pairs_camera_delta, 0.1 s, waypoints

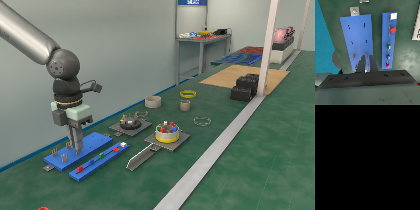R -227 109 652, 1 93 38, 82 21 -54, 12. Base. Camera 386, -1 -93 -37

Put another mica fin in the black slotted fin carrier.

position x=-1 y=+6 z=+2 rotation rx=-0.1 ry=+0.8 rz=+0.3 | base forward=+0 left=+0 turn_left=+0.0
